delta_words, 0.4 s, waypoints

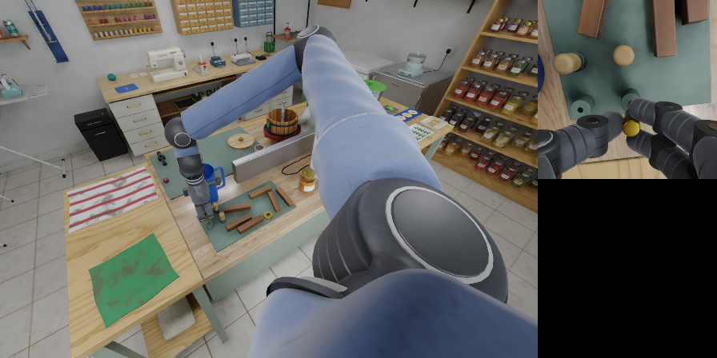R -248 705 555, -1 100 1, 40 1 -92, 2, tips 0 -14 176, 15 11 178, -15 10 177. Base. Head -53 43. Camera 810, 0 69 73, 100 0 0

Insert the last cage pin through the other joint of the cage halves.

R right 1 up 41 close 2t500504498i500496498m500498499 B500500500
